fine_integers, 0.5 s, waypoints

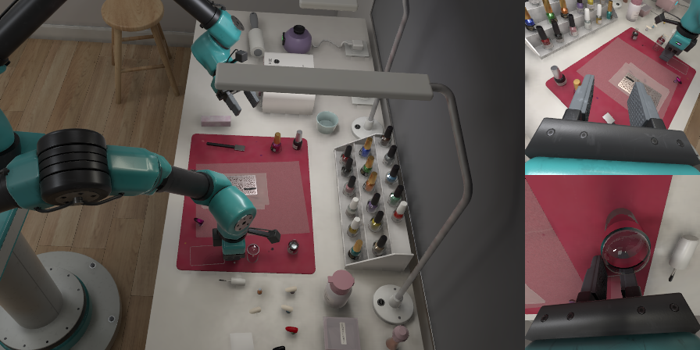R 696 -48 15, -1 -1 -100, 17 -99 0, 20. L 695 314 172, 60 -71 -37, -77 -64 0, 48. Camera 742 -639 1136, 1 60 -80, 100 6 6
69564,-4822,1520,31249,2698,-86,1965,69498,31368,17169,20566,-9651,13921,4773

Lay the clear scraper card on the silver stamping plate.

63495,-5781,1362,31235,2665,-104,1966,69506,31374,17166,20567,-9651,13920,4773
